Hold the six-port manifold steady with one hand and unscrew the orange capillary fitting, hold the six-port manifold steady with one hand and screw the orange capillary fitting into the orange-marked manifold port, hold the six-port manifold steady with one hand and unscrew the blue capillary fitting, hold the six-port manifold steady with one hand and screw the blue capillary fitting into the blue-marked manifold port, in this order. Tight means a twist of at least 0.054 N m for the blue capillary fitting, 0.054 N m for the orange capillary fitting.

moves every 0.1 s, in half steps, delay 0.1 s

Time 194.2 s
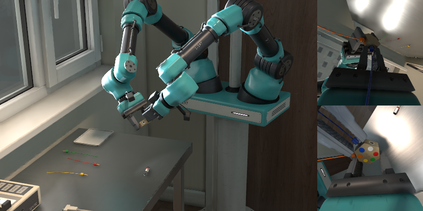C519 R486672701553577465420532450044 L489662695437565543477536410015

L500506490566434456500
L502508491566432456500
L504510491567430454500
L505510493569430453500
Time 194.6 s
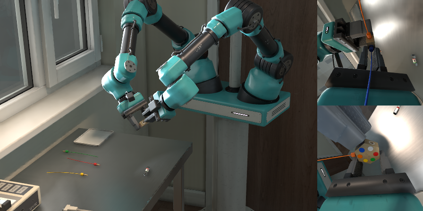C519 R486672701553577465420532450044 L489663692437565542535573441015

L507510496569430454500
L508510498567432454500
L510510500569430453500
L511508504567430454500
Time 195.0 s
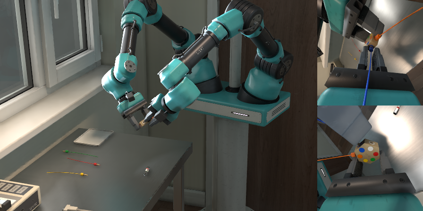C519 R486672701553577465420532450044 L491666692437565543575566510015

L510506506567430454500
L508504508567430454500
L508502508567430454500
L509500510567430454500
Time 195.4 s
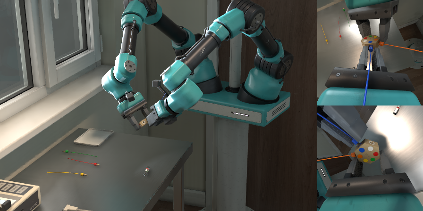C519 R486672701553577465420533450044 L493667693437565543567517572015

L507500511567432454500
L505496511566432456500
L503494512566432456500
L502494510566434454500
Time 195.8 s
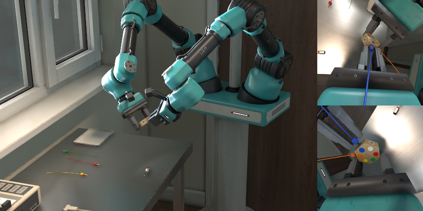C519 R486672701553577465420533450044 L494666695437565543519460590015

L500494508566434454500
L496492509566432456500
L495492507563436459500
L497494505546454469500
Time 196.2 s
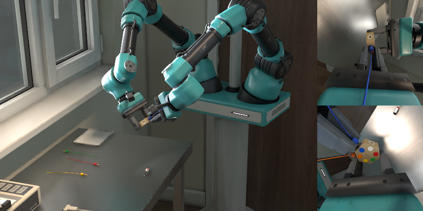C519 R486672701553577465420533450044 L494665697437565543460426554015

L498496502527474482485
L498498500510488491500
hold
hold
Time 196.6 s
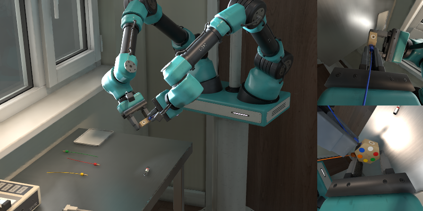C519 R486672701553577465420533450044 L493664698437565543443424532009

L500500500500500500500
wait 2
L503504497473528518500
L505508495447554537500
L504510491436564543500
L502508491436564541500
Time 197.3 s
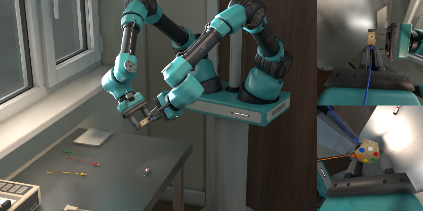C519 R486672701553577465420532450044 L494665697437565543463426556008

L500506490434566544500
L499506488434568544500
L497504488434566544500
L495502489434566546500
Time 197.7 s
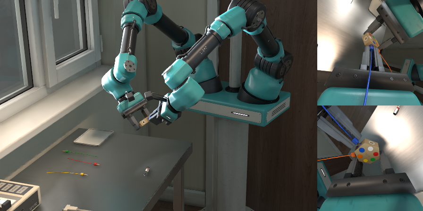C519 R486672701553577465420533450044 L494667695437565543521461589008

L493500489431570547500
L491498490431568546500
L490496492431570547500
L490494494433568546500
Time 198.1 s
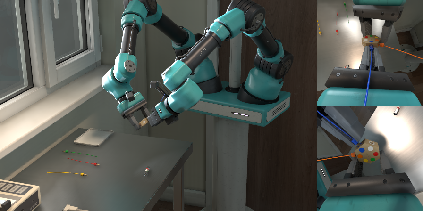C519 R486672701553577465420532449044 L493667693437565543568520570008

L491494496433568546500
L491492498433570546500
L492492500433570546500
L492490502431570547500
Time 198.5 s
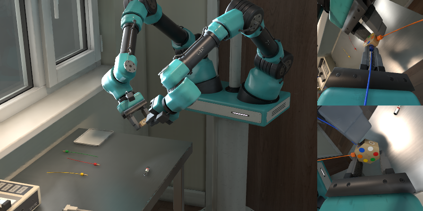C519 R486672702553577465420532449044 L491666691437565543574566508008

L495490505433568546500
L495490507433570546500
L498492509434568544500
L498492511433568546500
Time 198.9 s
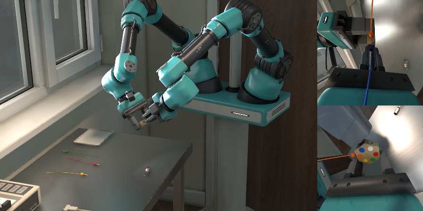C519 R487672702553577465420532449044 L489664692437565543535573441008

L500492510434568546500
L503494512436566543500
L505496511436566543500
L507498511434568544500
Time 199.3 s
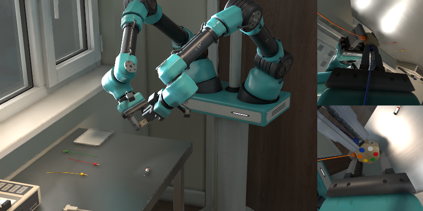C519 R486672701553577465420532449044 L489662694437565543475536410008

L509500510434566544500
R500498500500500500500 L510502508434564544500
L510504508434566544500
L510506506436566543500
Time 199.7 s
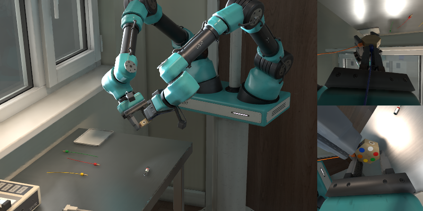C519 R486672701553577465420532449044 L490662697437565543431477432008

L509506504437564541500
L509506502452548531500
L504502499473526518510
L502502500488512509507
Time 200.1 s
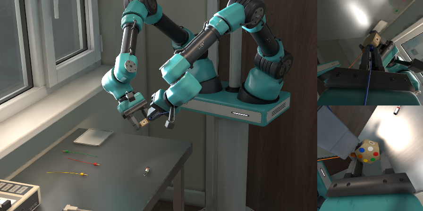C519 R487672701553577465420532449044 L492663698437565543424437485008

hold
L500500500
hold
hold
L496496499527474482500
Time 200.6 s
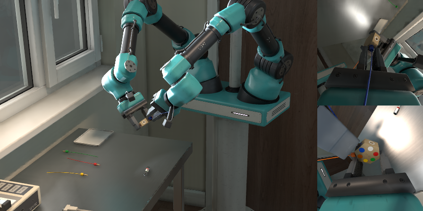C519 R486672701553577465420532449044 L492663698437565543426433492015

L491494498553446463500
L491494496564436457500
L490496494564434457500
L490498492566434454500
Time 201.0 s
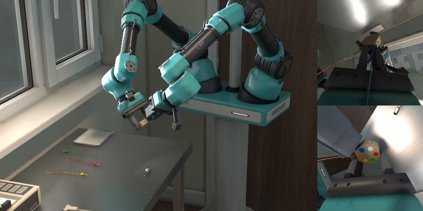C519 R486672701553577465420532449044 L491662697437565543426466443015

L492498492566434456500
L493500489566432456500
L495502489564434457500
L495506489566434454500
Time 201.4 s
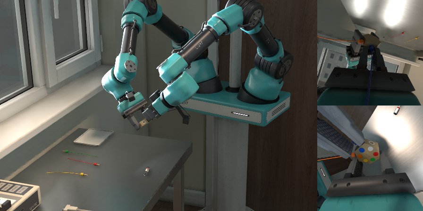C519 R486672701553577465420532449044 L489662695437565543462523410015

L499506488566432454500
L502506489566432456500
L502508491568432456500
L503510493567432454500
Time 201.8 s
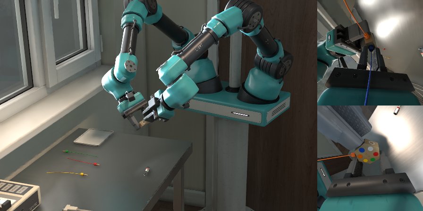C519 R486672701553577465420532449044 L489663693437565543521568429015

L505510493567430454500
L507510494567430454500
L510510498569430453500
L511508502569430454500
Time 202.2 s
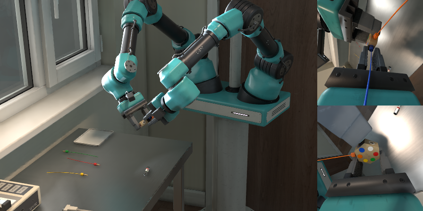C519 R486672701553577465420532449044 L490665692437565543568572491015

L511508502569428453500
L509506504566432454500
L510506508569430453500
L509502510569430454500
